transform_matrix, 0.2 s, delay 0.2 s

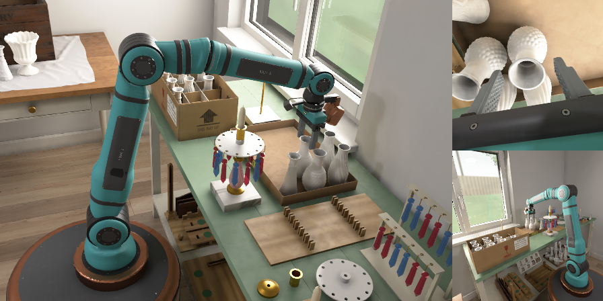R 704 -210 148, 0 0 -100, 18 98 0, 69. Base. Camera -269 -1169 962, 47 69 -55, 85 -53 6
matrix: -0.983 0.183 -0.004 0.704 0.183 0.983 0.000 -0.210 0.004 -0.001 -1.000 0.148; gripper: 0.069
base: 0.000 0.000 0.000

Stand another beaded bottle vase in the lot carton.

matrix: -0.983 0.183 0.000 0.703 0.183 0.983 0.000 -0.210 0.000 0.000 -1.000 0.147; gripper: 0.036
